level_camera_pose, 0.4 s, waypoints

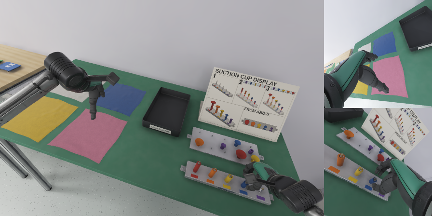R 390 554 252, 0 100 6, 28 -6 96, 31, tips 15 23 124, 24 70 125, 6 70 125, -10 40 66, -22 39 60. L -188 391 424, 0 100 0, 5 0 -100, 96, tips 15 12 123, 21 -106 124, 4 -106 125, -13 -107 122, -28 -104 102. Base. Camera 619, 8 67 74, 99 -11 0
R597639313500600506528494596031t500500500i500500500m500500500r500500500l500500500 L453598356500600500505500400096t500500500i500500500m500500500r500500500l500500500 B500500500

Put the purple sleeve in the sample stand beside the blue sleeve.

R600632317500600505512495599032t500499500m499500500
